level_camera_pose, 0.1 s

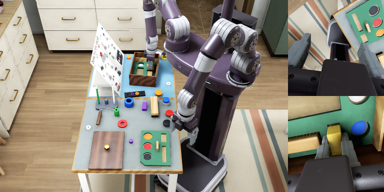R 37 1314 1604, -2 100 5, 12 -4 99, 23. L 162 1073 842, 0 100 0, -74 0 67, 94. Base. Camera 2190, 0 70 71, 100 0 0
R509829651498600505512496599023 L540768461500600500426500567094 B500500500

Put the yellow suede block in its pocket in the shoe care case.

R509830651496600506513494599017
